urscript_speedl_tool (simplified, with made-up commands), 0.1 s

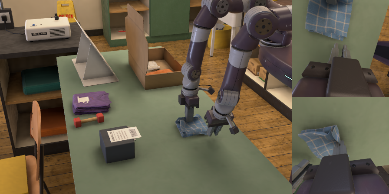R 177 791 1304, 0 100 1, -23 -1 97, 3. L 258 779 1182, -11 91 39, 97 1 26, 16. Base. Camera 815, 0 47 89, 100 1 0

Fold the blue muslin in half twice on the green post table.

right: speedl(in_tool([-0.002, 0.034, -0.001, 0.00, 0.00, 0.00]), a=5)
right: rq_move(241)
left: speedl(in_tool([0.008, 0.028, 0.014, 0.14, 0.06, -0.32]), a=5)
left: rq_move(176)
set_base([0.000, 0.000, 0.00])
